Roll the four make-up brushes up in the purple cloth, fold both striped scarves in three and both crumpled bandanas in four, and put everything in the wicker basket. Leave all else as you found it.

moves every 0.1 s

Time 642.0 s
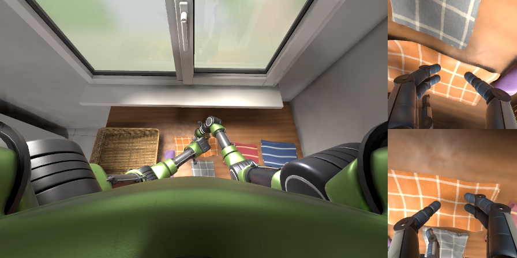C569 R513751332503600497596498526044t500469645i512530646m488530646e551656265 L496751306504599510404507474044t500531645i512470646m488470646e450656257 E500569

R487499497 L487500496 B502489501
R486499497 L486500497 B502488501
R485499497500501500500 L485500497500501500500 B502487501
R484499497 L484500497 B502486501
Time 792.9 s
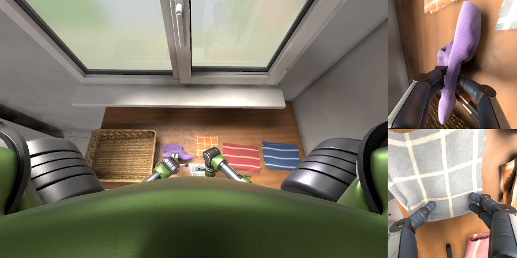C568 R524752276500600502501498600062t500460646i512539647m488539647e571653234 L471745300500577564500564423000t500506643i512496646m488495646e416648227 E500569

R510501501
R513502501
R515502501
R516502501500500500500t500500499m500500499
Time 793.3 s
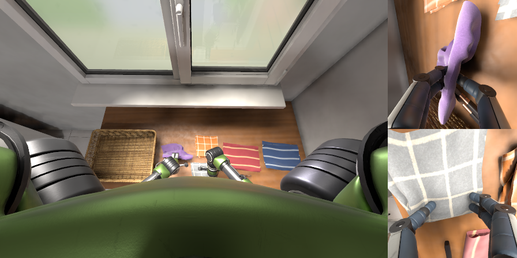C568 R528752277500600502501498600063t500460646i512539647m488539647e570653232 L471745300500577564500564423000t500506643i512496646m488495646e417648227 E500569

R516502501
R516502501i500500499
R516501502
R514501501
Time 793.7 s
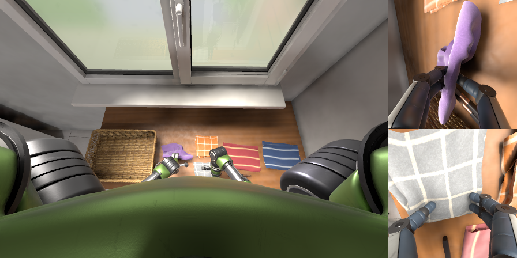C568 R533752277499600502501498600062t500460645i512539646m488539646e569652229 L471745300500577564500564423000t500506643i512496646m488495646e416648227 E500569

R511501501
R507501500
Rt500500501
Rm500501501
Ri500500501
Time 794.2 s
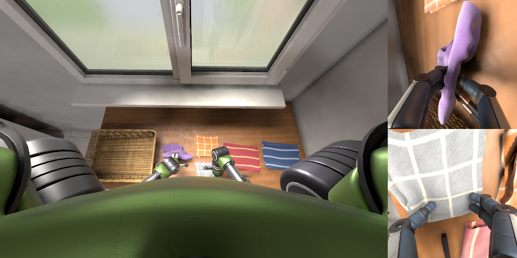C568 R535752277499600502501498600062t500460646i512539646m488539646e568652227 L471745300500577564500564423000t500506643i512496646m488495646e416648227 E500569

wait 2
Ri500499500
R502501499 L500498500
R502498499 L500495501499500500500
R502495500t500501500 L500489503497500500500
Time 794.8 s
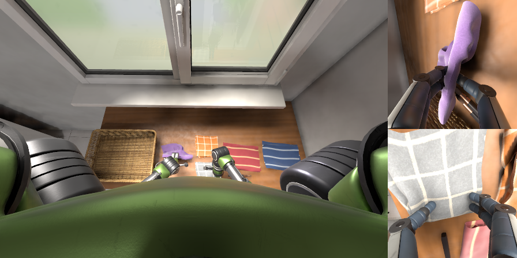C568 R535752277500600502501498600062t500460646i512539647m488539647e568652227 L471744300500577564500564423000t500506643i512496646m488495646e416648226 E500569

R502490500501499499500 L500483505495500500500
R501487500502499499500 L500477507494500500500
R500486501503500499500t500499500m500499500 L499474509493500500500
R500487502503500500500t500499500 L499473510493500500500
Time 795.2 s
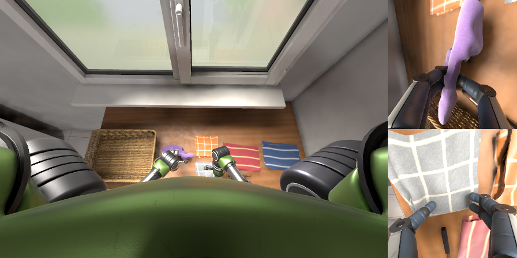C568 R535748277501600504500496600062t500460646i512539647m488540647e569651225 L471738302501581559500559419000t500506643i512496646m488495646e419648223 E500569

R499488504504500500500 L499472511493500501500
R499489506504500500500 L499472511492500501500
R498490508504500500500 L499472512492499500500
R498491509504500500500 L499473513492499500500t500484491i500515492m500515492
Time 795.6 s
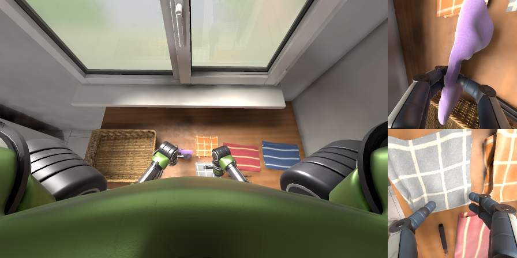C568 R535744280500600509500491600062t500460646i512539647m488539647e571650223 L470727306500587550500550413000t500506643i512496646m488495646e425649223 E500569

R497492511504500500500 L499474513493500500500
R497494511504500500500 L500477512493500500500t500484492
R498496510503500500500 L500481510495500500500
R498497507502500500500 L499487507496500501500
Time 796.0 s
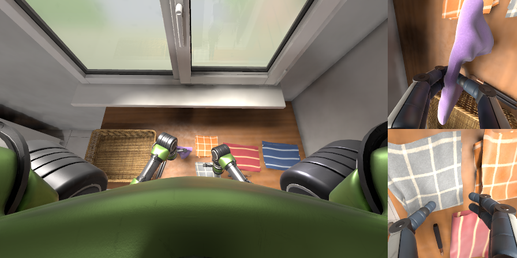C568 R534742283501599513500487599062t500460646i512539647m488539647e571650224 L470720310501590544500544410000t500506643i512496646m488495646e430651225 E500569

hold
hold
L500499500
hold
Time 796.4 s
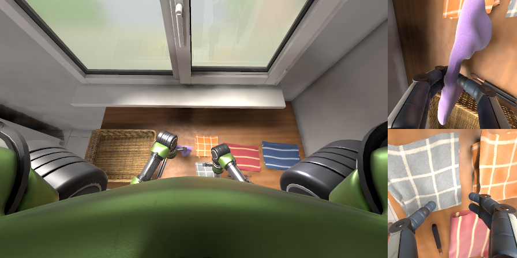C568 R534742284501599514500486599062t500460646i512539647m488539647e570650224 L470719311500591542499542409000t500506643i512496646m488495646e431652227 E500569

hold
hold
hold
hold
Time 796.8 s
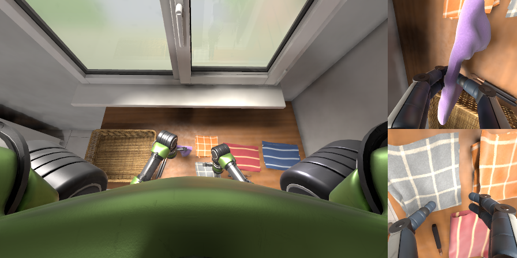C568 R534742284500599514500486599062t500460646i512539647m488539647e570650224 L470719311500591542499542409000t500506643i512496646m488495646e431652227 E500569

hold
hold
hold
hold
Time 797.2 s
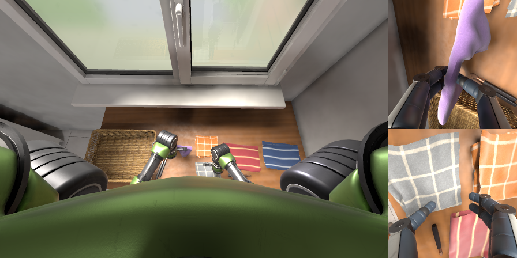C568 R534742284500599514500486599062t500460646i512539647m488539647e570650224 L470719311500591542499542409000t500506643i512496646m488495646e431652227 E500569

hold
hold
hold
hold
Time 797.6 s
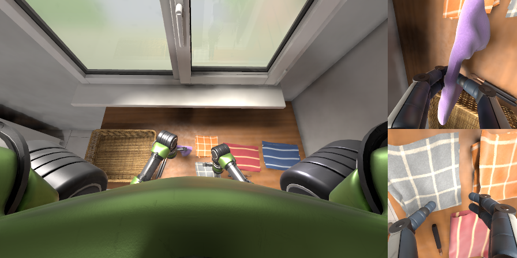C568 R534742284500599514500486599062t500460646i512539647m488539647e570650224 L470719311500591542499542409000t500506643i512496646m488495646e431652227 E500569

hold
hold
hold
L500500500
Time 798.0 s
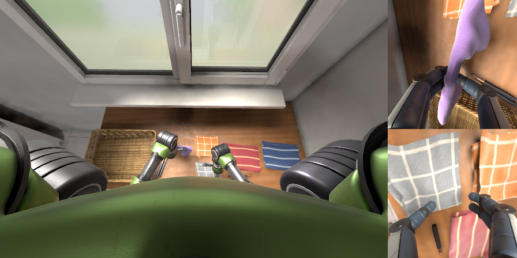C568 R534742284500599514500486599062t500460646i512539647m488539647e570650224 L470719311500591542499542409000t500506643i512496646m488495646e431652227 E500569

L500504501
L500508502
L500514504
L500518506
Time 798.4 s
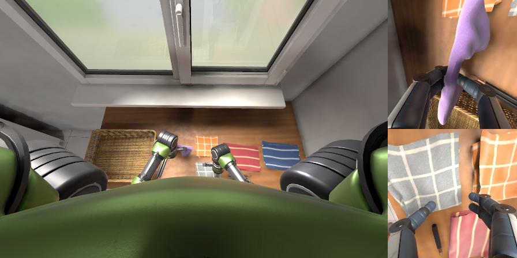C568 R534742284500599514500486599062t500460646i512539647m488539647e570650224 L470721312500591542499542409000t500506643i512496646m488495646e432652228 E500569

L500520509
L500520511
L500518516
L500517519
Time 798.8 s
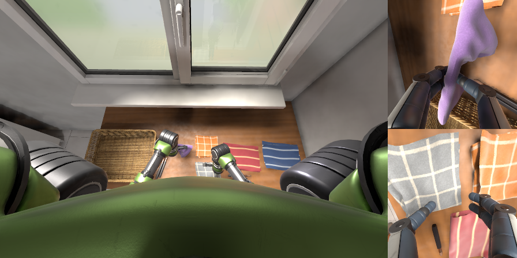C568 R534742284500599514500486599062t500460646i512539647m488539647e571650224 L470729316500591542499542409000t500506643i512496646m488495646e434653231 E500569

L500516521
L500516521
L500516521499500500500
L500516520
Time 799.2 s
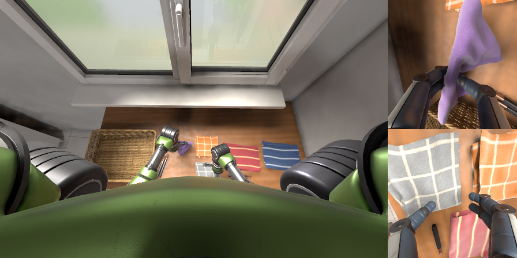C568 R534742284500599514500486599062t500460646i512539647m488539647e570650224 L470734323500591542499542409000t500506643i512496646m488495646e438655238 E500569

L500516521498500500500t500483491m500516492
L500516521
L500516521498500500500
L500516520
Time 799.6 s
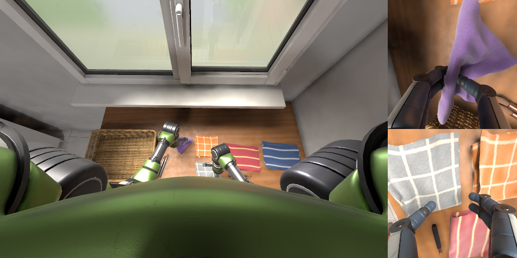C568 R534742284500599514500486599062t500460646i512539647m488539647e570650224 L470740331500592540499540408000t500506643i512496646m488495646e442656246 E500569

L500516520t500482490i500516491m500517491
L500516519499500500500i500517491m500518491
L500515519t500481490
L499514518498500500500t500480489i500518490m500519490
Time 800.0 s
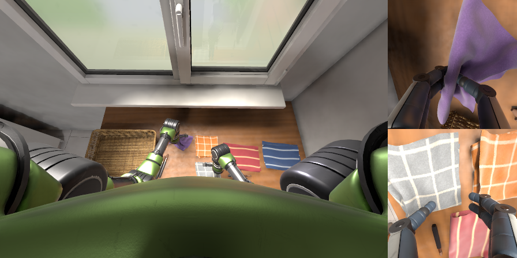C569 R534742284500599514500486599062t500460646i512539647m488539647e570650224 L470746338500592539499539408000t500506643i512496646m488495646e445656255 E500569

L499511515
L500508511t500485492i500514493m500515492
L500505505t500488494i500511494m500512494
Lt500493497i500508496m500508496
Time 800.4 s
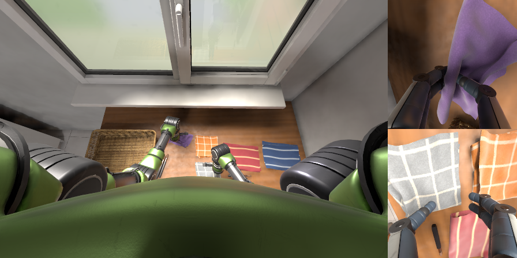C569 R534742284500599513500487599062t500460646i512539647m488539647e570650223 L470749341500593537499537407000t500506643i512495646m488495646e447656261 E500569

hold
hold
Lm500509496
Lt500492497
Lt500495498i500505497m500506497
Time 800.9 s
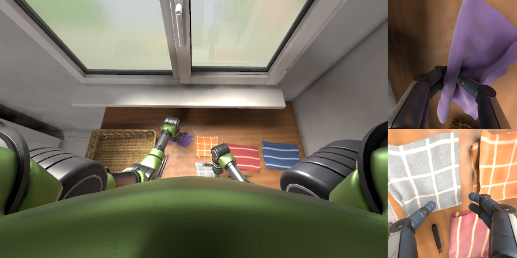C569 R534742284500599513500487599062t500460646i512539647m488539647e570650224 L470749341500593538499538407000t500506643i512495646m488494646e447656261 E500569

L500499500t500507501i500493500m500494500
Lt500520503i500482501m500481501
L500500501499500500500t500524502i500476501m500477501
hold
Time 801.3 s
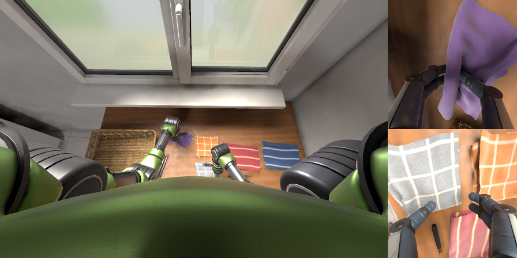C569 R534742284500599513500486599062t500460646i512539647m488539647e570650224 L470749341500593537499537407025t500523645i512481647m488480647e447656261 E500569

L500500501m500490500
L500500501499500500500
hold
L499500501499500500500
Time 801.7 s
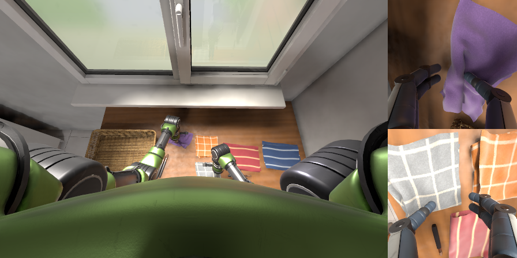C569 R534742284500599513500487599062t500460646i512539647m488539647e570650224 L470749342500593536499536407044t500531645i512470647m488470647e447656263 E500569

hold
L500500501499500500500
L500500501
L500500501499500500500
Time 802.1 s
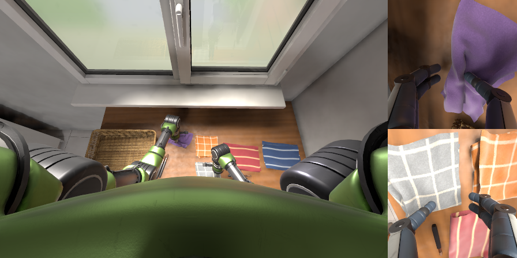C569 R534742284500599513500487599062t500460646i512539647m488539647e570650224 L470749342500594535499535406044t500531645i512470647m488470647e448656264 E500569

hold
hold
hold
L500493499
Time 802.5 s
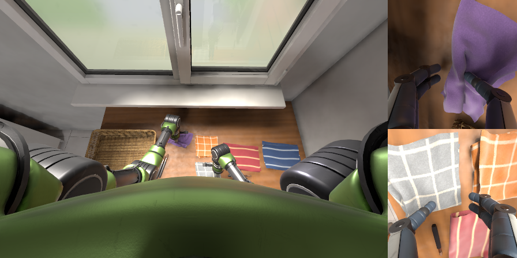C569 R534742284500599513500487599062t500460646i512539647m488539647e570650224 L470750343500594535499535406044t500531645i512470647m488470647e448656264 E500569

L500485497
L500477494
L499473489
L498472483
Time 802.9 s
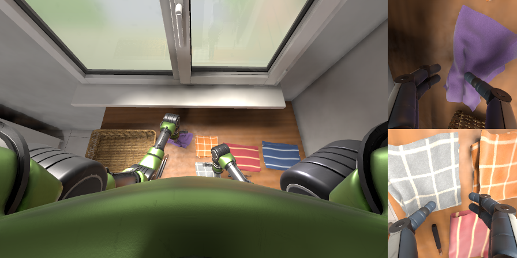C569 R534742284500599513500487599062t500460646i512539647m488539647e570650224 L470742341500594535499535406044t500531645i512470647m488470647e447656260 E500569

L495473477500500501500
L492476469500500502500
L490479463
L488483458500500502500
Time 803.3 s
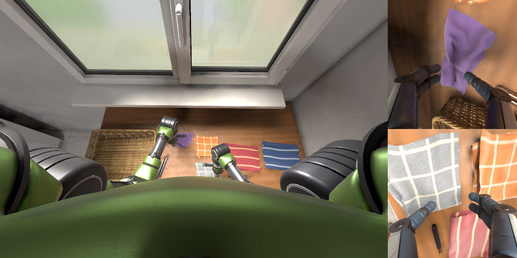C569 R534742284500599513500487599062t500460646i512539647m488539647e570650224 L467734330498594535499535406044t500531645i512470647m488470647e443656249 E500569

L486487456
L487492460
L490496468500500501500
L494498481
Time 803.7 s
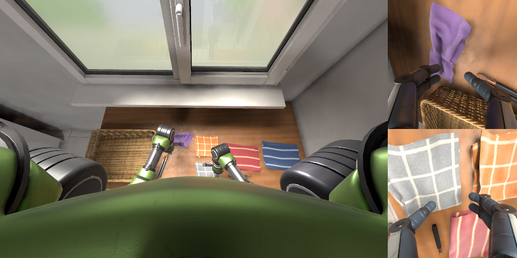C568 R534742284500599514500486599062t500460646i512539647m488539647e571650224 L463731318497594535498535406044t500531645i512470647m488470647e439655236 E500569

L497500491
hold
hold
hold
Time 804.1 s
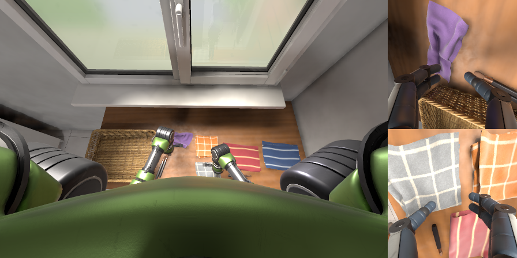C568 R534742284500599514500486599062t500460646i512539647m488539647e570650224 L463731316497594535498535406044t500531645i512470647m488470647e438654234 E500569

L496500494499501502500
L491500488499503503500
L484502480499505506500
L479504475499507508500
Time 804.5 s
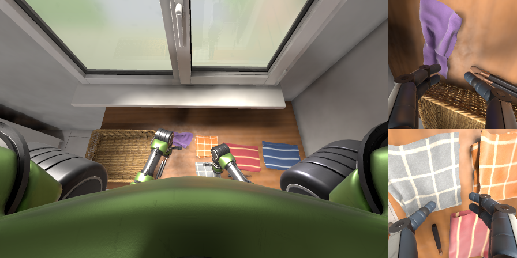C568 R534742284500599514500486599062t500460646i512539647m488539647e570650224 L459732312494594534493533406044t500531645i512470647m488470647e437653231 E500569

L476507472499509510500
L476509473499510511500
L478512476498510511500
L480515479498510510500
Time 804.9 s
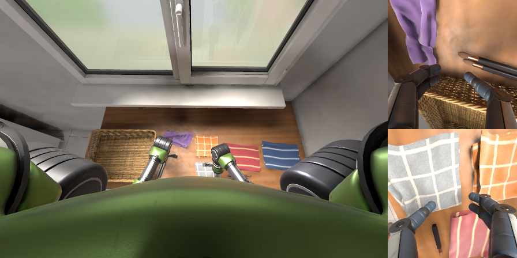C568 R534742284500599514500486599062t500460646i512539647m488539647e571650224 L451735304486593533478530407044t500531645i512470647m488470647e434651225 E500569

L483519483499509508500
L485523487499508505500
L489523491499506503500
L492520494499505502500
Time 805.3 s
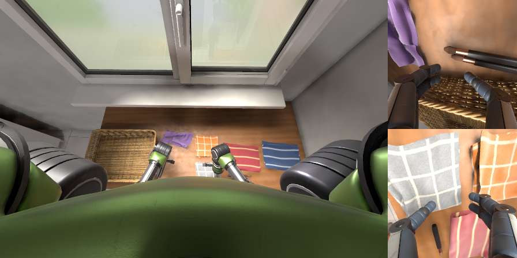C568 R534742284500599514500486599062t500460646i512539647m488539647e571650224 L446743299484593533468527409044t500531645i512470647m488470647e433651223 E500569

L496512497
hold
hold
hold
L499503500
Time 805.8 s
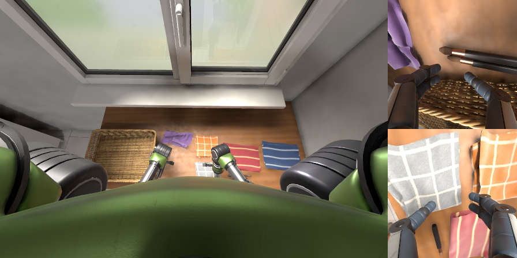C568 R534742284500599514500486599062t500460646i512539647m488539647e570650224 L445745299484593533466527410044t500531645i512470647m488470647e433651223 E500569

L499507500
L498511500
L498513500
L499512499
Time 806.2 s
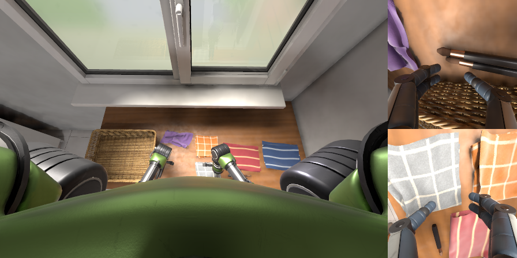C568 R534742284500599514500486599062t500460646i512539647m488539647e571650224 L445748299484593533466527410044t500531645i512470647m488470647e434651224 E500569

L500509499500502500500
L504505499499505499500
L507502498499508498500
L512501497499509497500
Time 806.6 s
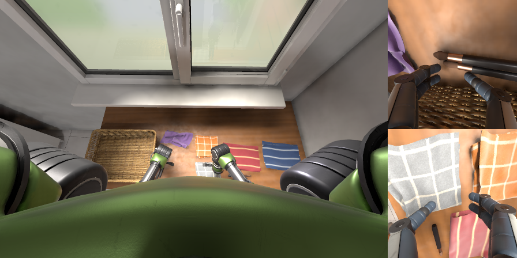C568 R534742284500599514500486599062t500460646i512539647m488539647e571650224 L445750299485593534463526411044t500531645i512470647m488470647e434651225 E500569

L515500495499510497500
L517500495499511497500
L516500494499511497500
L515500494498511496500
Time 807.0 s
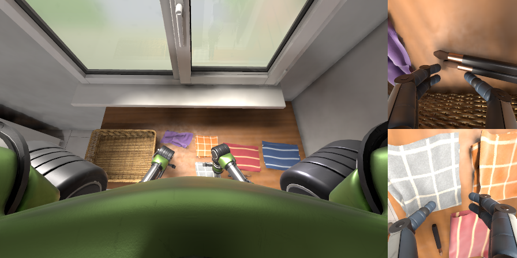C568 R534742284500599514500486599062t500460646i512539647m488539647e571650224 L451750297493594534453527416044t500531645i512470647m488470647e431651225 E500569

L514500494498511496500
L514500494498511497500t500500501
L514500494498512497500
L513500493498512497500
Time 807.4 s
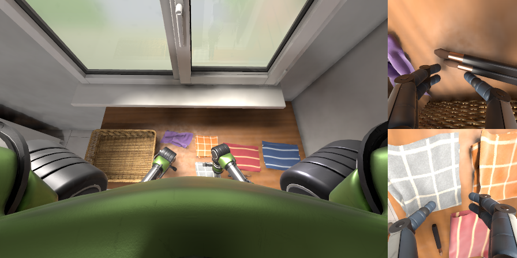C568 R534742284500599514500486599062t500460646i512539647m488539647e571650224 L456750295500595532444527422044t500531645i512470647m488470647e429651225 E500569

L513500493498511497500
L512500492498511497500
L511500492498510497500
L509500493498508497500
